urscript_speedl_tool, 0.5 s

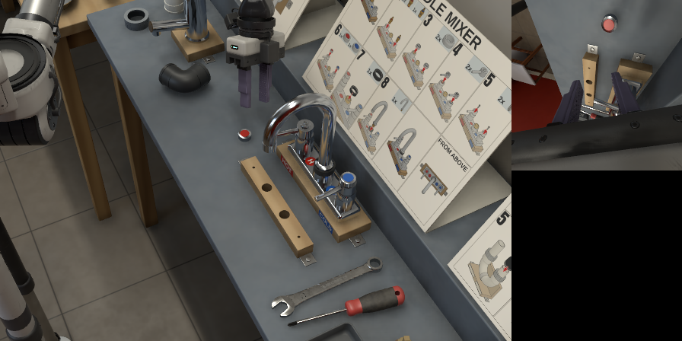R 1 983 988, -2 88 -47, 68 35 64, 41. Base. Camera 1108, 0 77 64, 100 0 0

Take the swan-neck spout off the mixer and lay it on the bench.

speedl(in_tool([-0.091, -0.015, -0.035, 0.23, -0.38, -1.76]), a=5)
rq_move(160)
set_base([0.000, 0.000, 0.000])
